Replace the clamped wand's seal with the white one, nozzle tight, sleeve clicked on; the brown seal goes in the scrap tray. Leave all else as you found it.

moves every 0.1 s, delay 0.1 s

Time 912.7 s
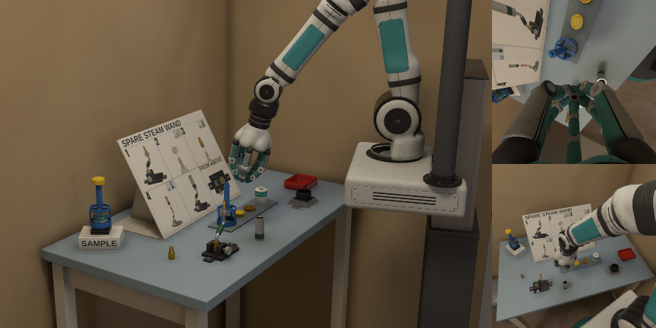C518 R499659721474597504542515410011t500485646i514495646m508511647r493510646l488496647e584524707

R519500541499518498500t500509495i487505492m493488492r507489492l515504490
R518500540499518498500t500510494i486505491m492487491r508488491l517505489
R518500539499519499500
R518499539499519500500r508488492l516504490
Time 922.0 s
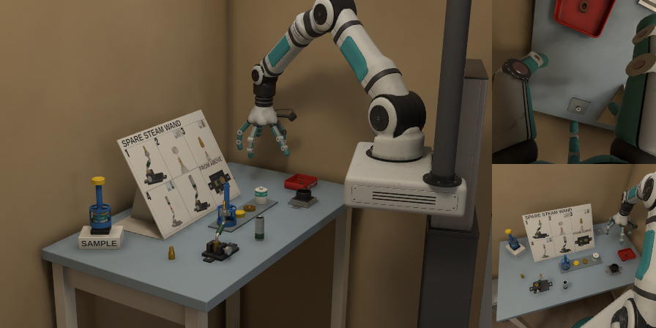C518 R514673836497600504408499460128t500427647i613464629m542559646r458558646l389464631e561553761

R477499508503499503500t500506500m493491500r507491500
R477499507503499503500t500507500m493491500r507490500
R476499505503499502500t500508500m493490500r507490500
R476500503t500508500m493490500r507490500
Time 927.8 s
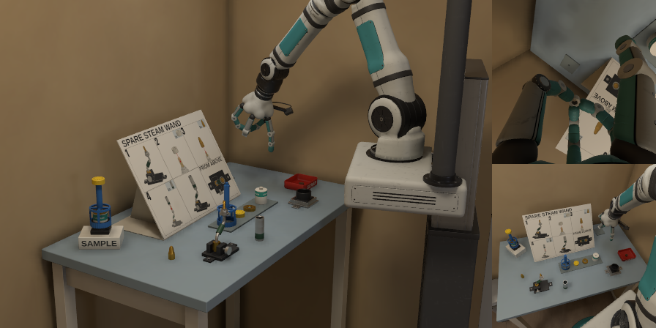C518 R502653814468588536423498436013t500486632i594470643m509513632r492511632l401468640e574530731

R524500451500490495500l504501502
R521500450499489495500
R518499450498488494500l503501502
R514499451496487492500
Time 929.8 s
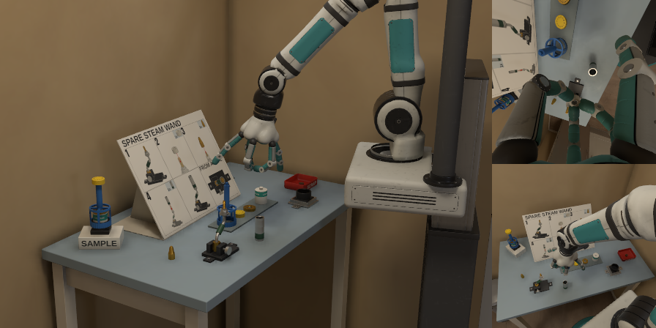C518 R504653718479598504527509404013t500486632i594470643m509513632r492511632l406470643e591523705

R472505465499485490500
R473511467500487489500
R476518471500489490500
R483522479500492492500
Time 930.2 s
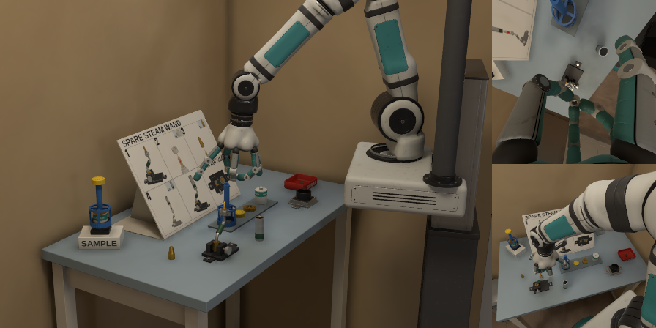C518 R491655700491600500551505414013t500486632i594470643m509513632r492511632l406470643e574526704

R491522490500495495500
R498516498m499497499r502498499l500500499
R501507500
hold
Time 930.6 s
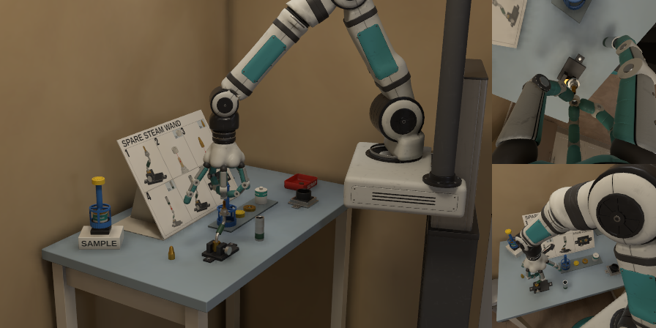C518 R486664694500600500558500419013t500486632i594470643m509513632r492512632l407470643e560531701

hold
hold
R501499501
hold
R502499502
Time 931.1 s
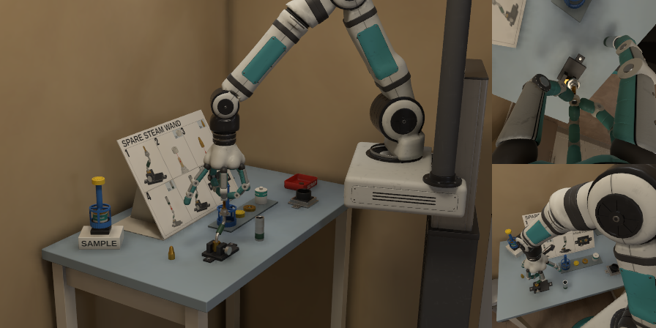C518 R486665694500600500558500418013t500486632i594470643m510512632r492512632l406470642e560531701

R502499503
R501499502
hold
hold
R501502501
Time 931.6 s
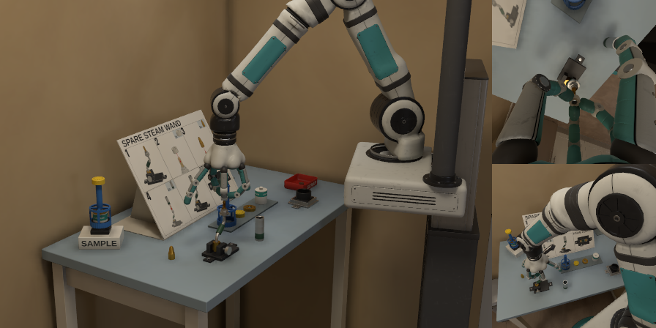C518 R487665695500600500558500418013t500486632i594470643m510512632r492512632l406470642e560531701

R500505500
R500505500
R501504501
R502503501
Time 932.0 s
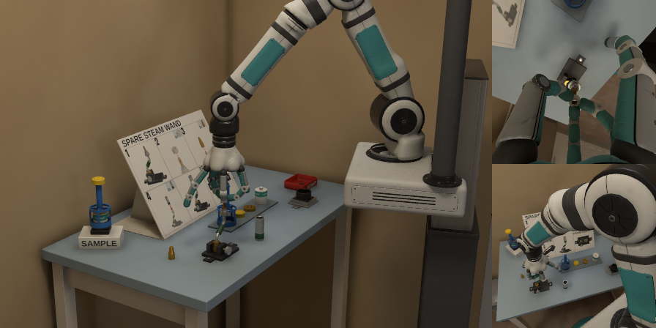C518 R486667694500600500558500418013t500486632i594470643m510512632r492512632l406470642e558532701

R502504501
R501505500
R501507501
R501508501m497498498l500500501
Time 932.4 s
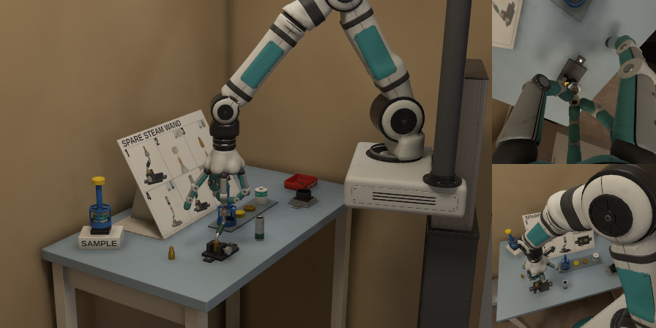C518 R486668694500600500558500418013t500486632i594470643m510512632r492512632l406470642e557533701

R501507501
R501505500
R501503500
hold
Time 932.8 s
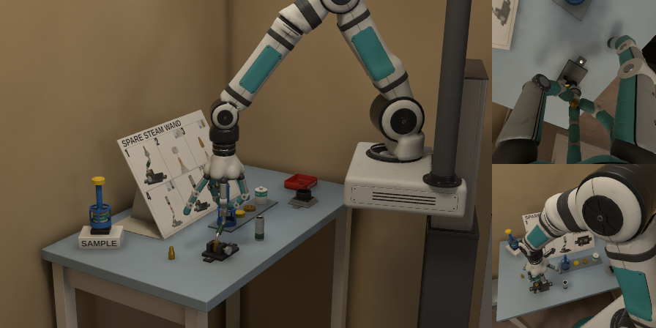C518 R486672694500600500558500418013t500486632i594470643m509513632r492512632l406470643e555534701

hold
hold
Rt500500502i499500501m500500501r500500501
Rt500484512i497501502m507510508r492510508l502501501
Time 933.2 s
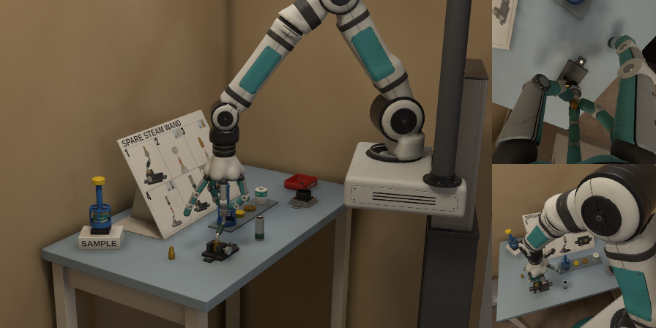C518 R486672694500600500558500418013t500486632i594470643m509513632r492512632l406470643e554534701

Rt500455519i495502503m526536519r477531519l505502502
Rt500440514i493502503m533546517r466546517l507502503
Rt500450505m536549506r463550506l506502503
Rt500467497m524532497r475535497
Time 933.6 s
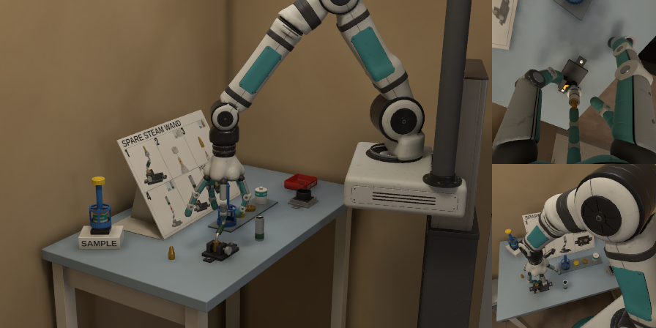C518 R486673694500600500558500418082t500447651i590471645m529540650r473537650l410471645e554534701

Rt500480496i498501501m513518495r486520495
Rt500489497r494508497l501500500
Rt500494498
R502493501t500507499i496501500m499498499r501498499l504501500
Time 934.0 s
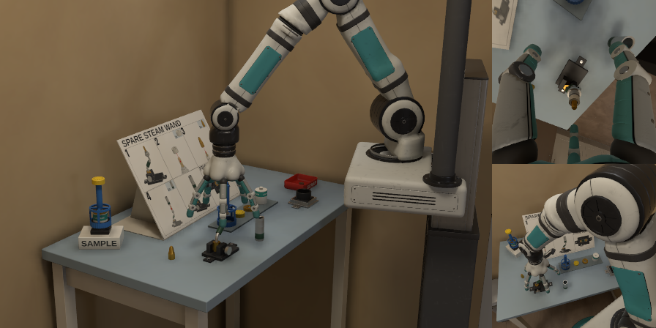C518 R486673694500600500558500418158t500412647i586472646m552572648r448572648l414472647e554534701

R502482501t500512500i493502500m496495500r504495500l507502500
R498470500500497500500t500512500i491503500m495492500r506492500l509503500
R492462498500491500500t500509499i490503499m494492499r506492499l510503499
R482467494500486500500t500506499i490503499m494492499r506492499l510503499
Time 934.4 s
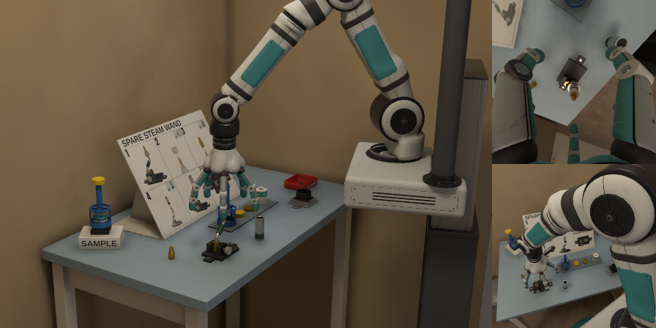C518 R486668694500600500558500419150t500420647i580474647m550569647r450568647l420474647e559532701

R469480489500484500500i490503499m494492499r505492499l510503499
R461492486500482499500t500504500i490503500m494492500r506492500l510503500
R460498485500482499500t500505500i490504500m494491500r506492500l510503500
R462503486500482500500t500506500i489504500m493491500r507491500l511504500
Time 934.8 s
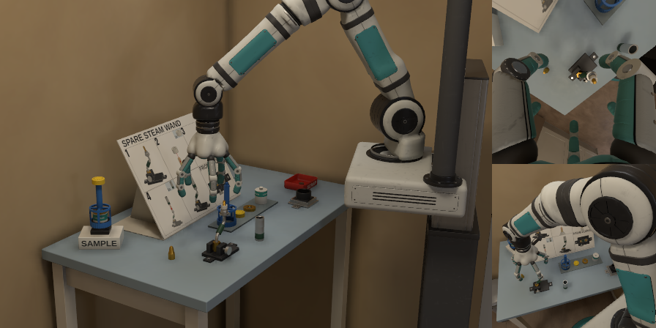C518 R474656690500600500576500435126t500428646i567478646m542557646r458557647l433478646e556534700

R464508487500482501500t500507500i489504500m493490500r507491500l511504500
R468519489499482501500t500508500i488504500m493490500r507490500l511504500
R475532491499482501500t500508500i488504500m493490500r507490500l511504500
R484541495500483501500t500508500i488504500m493490500r507490500l512504500
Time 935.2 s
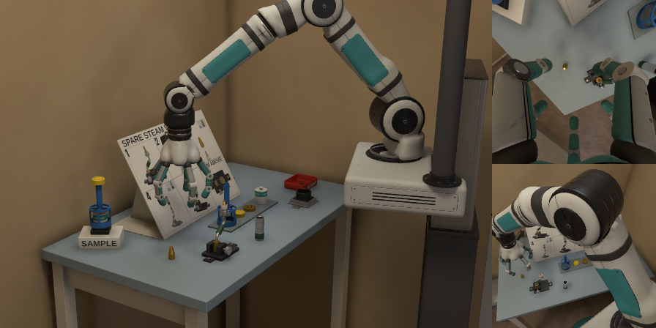C518 R458661684501600500591500458103t500436646i554483646m534546646r466547647l446482646e542543697

R492543498500486501500t500508500i489503500m493490500r507490500l511504500
R498538499500490501500t500509500i489503500m493490500r507490500l511503500
R501529500500494501500t500510500i489503500m493490500r507490500l511503500
R502517501t500511500i489504500m493491500r507490500l511503500
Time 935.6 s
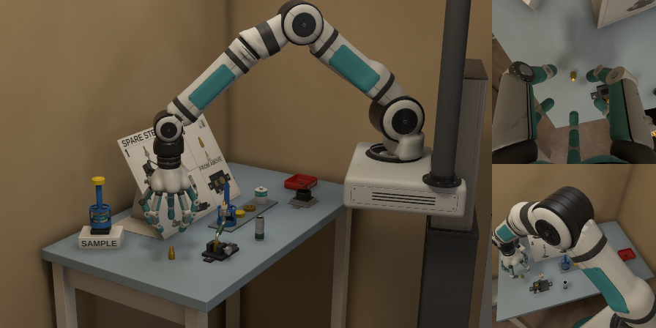C518 R453678682501600500598500479078t500446646i541487646m526535647r474535647l459487646e532553695

R502507501t500511500i489504500m493491500r507490500l511504500
Rt500512500i489504500m493491500r507490500l511504500
Rt500511500i496501500m497496500r503496500l505502500
Rt500511500i495501500m497496500r503496500l505502500
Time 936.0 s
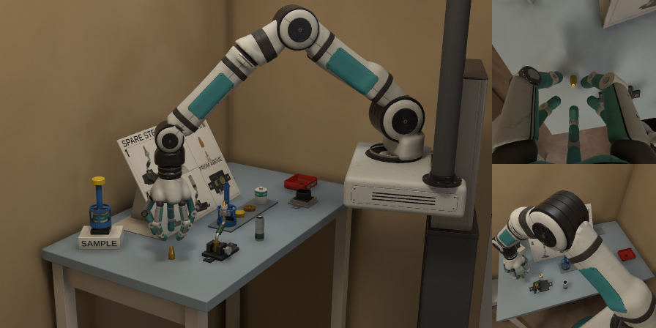C518 R453683682500600500598500481054t500458646i530490646m519526647r481526647l469490647e530555694

Rt500511500l503501500
Rt500501500i496501499m497496499r503496499l504501499
Rt500503498i491503496m494492496r506493496l509503496
R501502501t500502500i500501500m500499500r501500500l501500500
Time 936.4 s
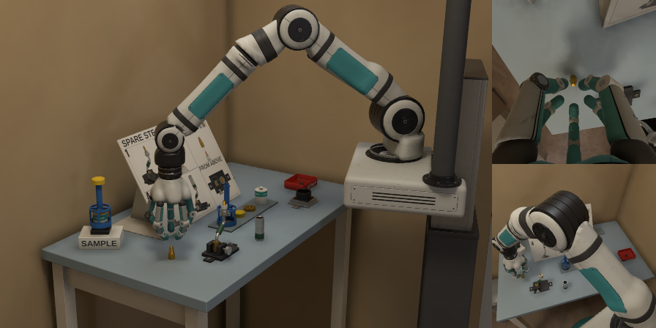C518 R453683682500600500598500480037t500472646i524492646m515521647r485520647l476492647e530555694

R500511501t500501500i501500500m500500501r500501500
R500521500t500503499i499501499m499498499r501498499l502500499
R501527500t500500501i502499502m501502501r498502501l498499501
R501527500499500500500t500499500i502499501r499501500l499500500
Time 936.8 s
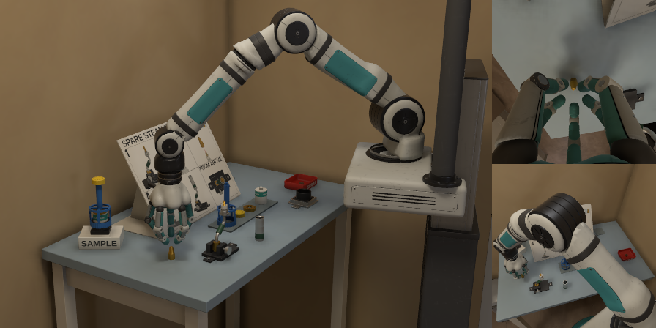C518 R453688682500600500598500480032t500472646i522493645m513518646r487518646l478493646e528558694

R501521501t500501500i498500500m499499499r501498499l502501499
R501513501t500501501i501500501m501502501r499502501l498500501
R501506500t500501500i498501499m499499499r500499500l501500500
Rt500504499i495502498m497496498r503496498l504501498
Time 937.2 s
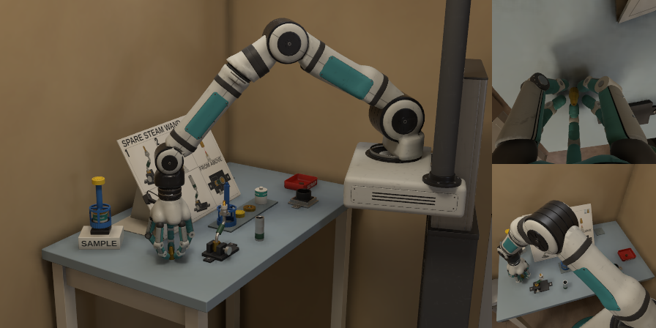C518 R452698682500600500598500480031t500473646i521493646m513518646r487518645l479493645e524563694

Rt500501500i502499501m501502501r499502501l498499501
Ri503499501
Rt500500501i501500502m501501502r499501502l499500502
Rt500504501i496501501m498497501r502497501l503501501
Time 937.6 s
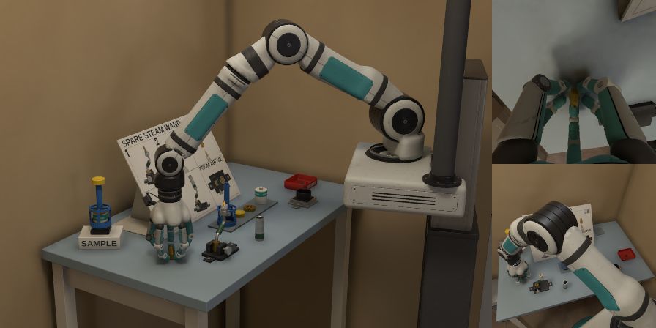C518 R452698682500600500598500480031t500475646i522493646m513518646r487518646l478493646e524563693

Rt500505500l505502500
Rt500505500i494502500m497495500r503495500l505502500
Rt500506499i494502499m496495499r503495499l506502499
Rt500505500i494502500m496495500r503495500l505502500
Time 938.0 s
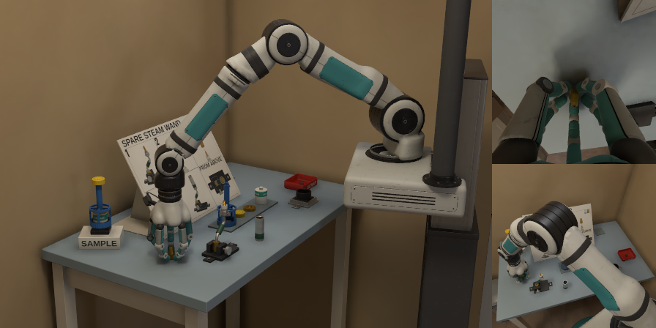C518 R452698682500600500598500480025t500479647i519494647m512516647r488516647l481494647e524563693

Rt500505500i494502500m496495500r503495500l505502500
Rt500504500i497501500m497495500r503496500l505501500
Rt500501499i496501498m498497498r502498498l503501498
Rt500507496i488504493m493490493r507491493l511504493
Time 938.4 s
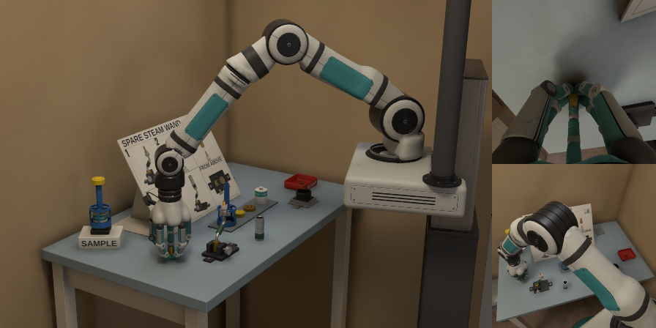C518 R452698682500600500598500480015t500484647i514495648m508512648r491512648l485495648e524563693

Rt500513492i480507486m488484486r512485487l519506487
R501499501t500516490i476508483m486480484r514481485l523507484
R501496501t500515491m486481485
R501488501m487482485r513483486
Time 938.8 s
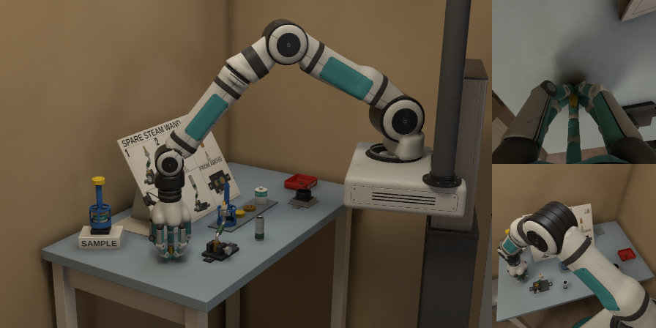C518 R452698682500600500598500480011t500485646i513495647m507511647r492511646l486496647e524563693

R501479501i478509484
R502468501500499500500
R502459501500498500500
R504452502500497500500
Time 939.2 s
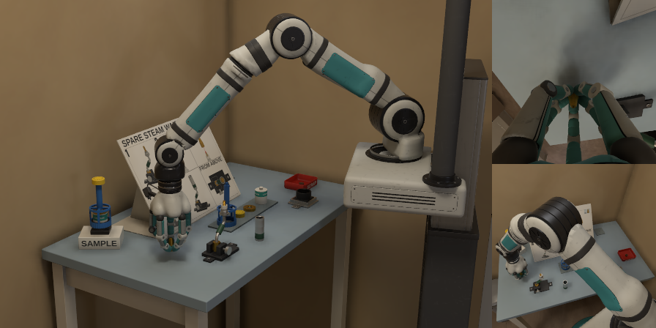C518 R453691682500600500598500481011t500485646i512495647m507511646r492510646l486496646e527559694

R508450503500497500500
R513449505500497500500
R519453507
R529461511500498499500
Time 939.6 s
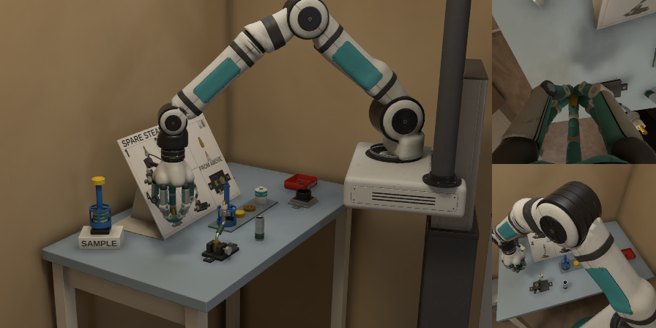C518 R456670683499600500599500485011t500485646i512495647m507511646r492510646l486496646e538547696

R538472515m488481485l523505485
R545486518500499500500
R547496518
R543501516
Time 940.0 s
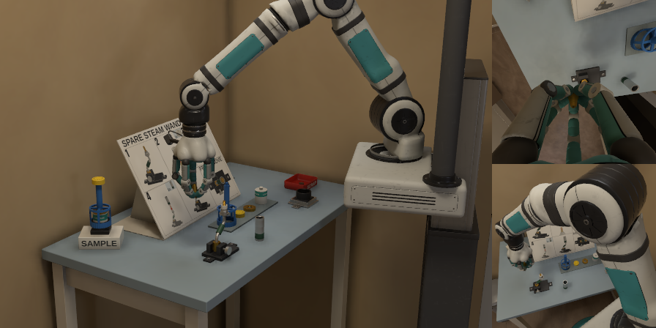C518 R470658689499600500599501487011t500485646i512495647m507510646r492510646l486496646e553535699

R535503513
R523506509
R513508505
hold
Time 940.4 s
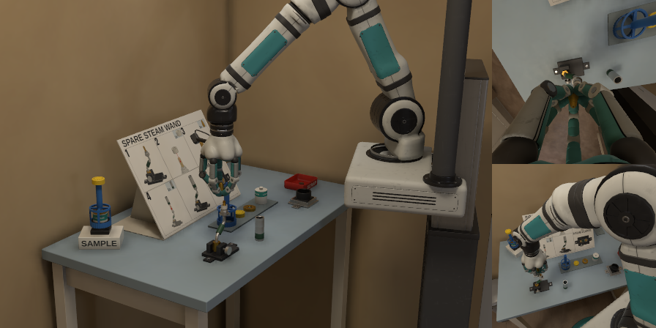C518 R485659694499600500599501487011t500485646i512495647m507510646r492510646l486496646e562530702

R502501501
hold
hold
R502501501
R502504501
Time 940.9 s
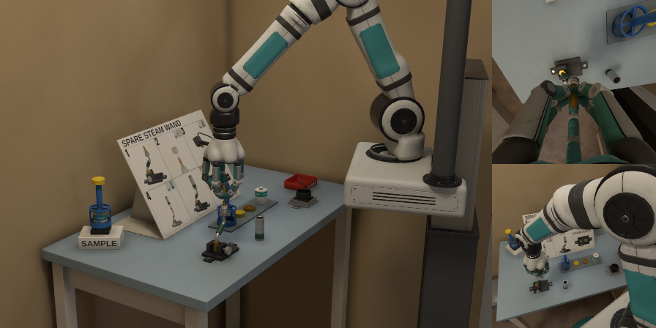C518 R486661694500600500599500487011t500485646i512495647m507510646r492510646l486496646e562530702

R502505501
R502504501
R502503501
R501504501
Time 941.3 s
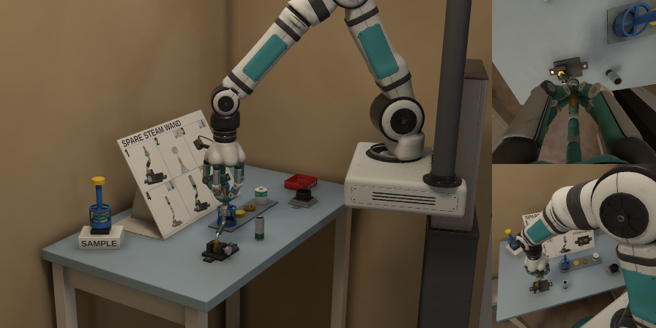C518 R487663695500600500599500487011t500485646i512495647m507510646r492510646l486496646e561531701

R501504501
R501503501500504500500
R502502500500522500500
R502500500500542500500
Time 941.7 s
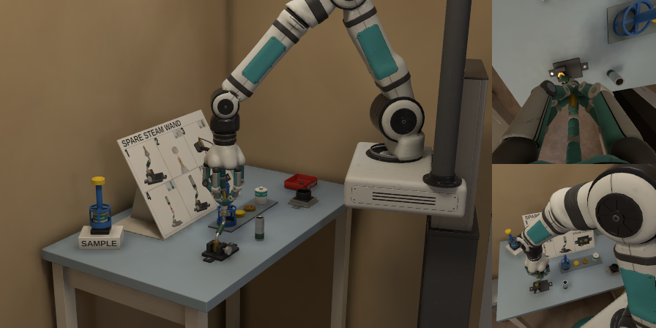C518 R487665695500600500598500481011t500485646i512495647m507510646r492510646l486496646e560531701

R502500501500552500500
R501500501500553500500t500515491i478510484m488482486r512483487l523504485
R501500501500554500500
R501500501500554500500
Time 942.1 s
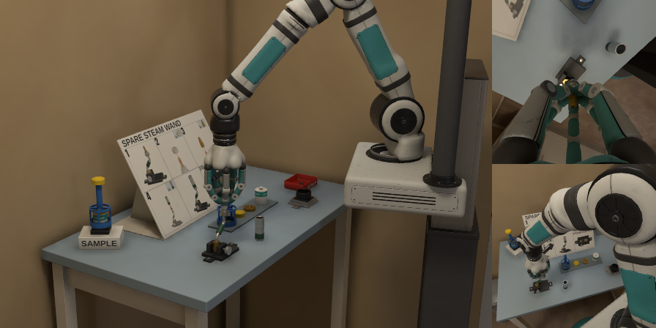C518 R487665694500600500559500420011t500485646i512495647m507510646r491510646l486496646e560531701

R501500501500554500500
R502500501500553500500
R502500502500553500500
R502500502500554500500
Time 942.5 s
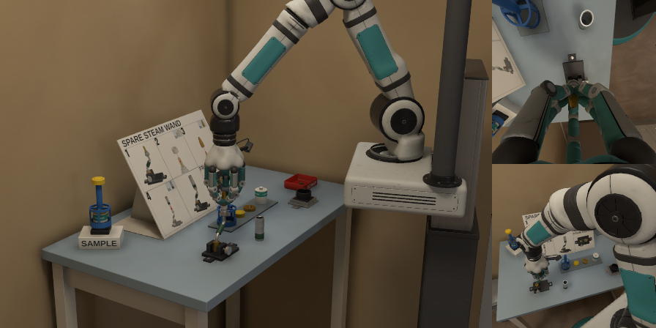C518 R487665694500600500494500400011t500486646i512496647m507510646r491510646l486495646e560531701

R502500502500554500500
R502500502500554500500
R502500502500554500500
R502500502500554500500
